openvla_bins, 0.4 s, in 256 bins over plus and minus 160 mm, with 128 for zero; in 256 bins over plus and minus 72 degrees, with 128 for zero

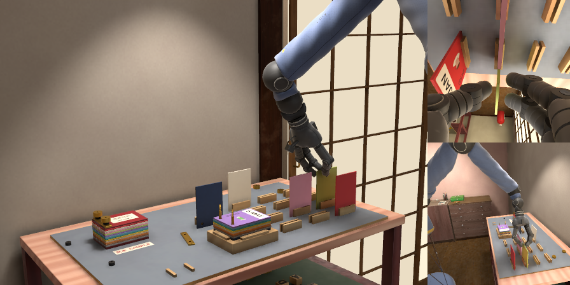R 337 85 1636, 43 79 44, -57 -15 81, 17, tips 0 -20 177, 15 19 178, -15 19 178. Base. Camera 552, -2 -98 -20

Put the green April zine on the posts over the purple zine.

129 138 130 128 128 128 1 128 132 128 128 125 128 128 124 128 128 128 128
